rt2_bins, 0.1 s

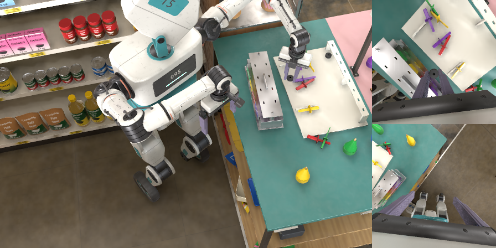R 373 14 367, 0 0 -100, 0 -100 0, 128. L 330 484 147, 0 0 -100, 90 43 0, 28. Base. Camera 964 -540 1728, -42 29 -86, 64 76 -6

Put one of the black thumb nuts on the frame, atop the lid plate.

0 128 128 128 128 128 128 0 131 120 131 129 128 156 208 128 128 128
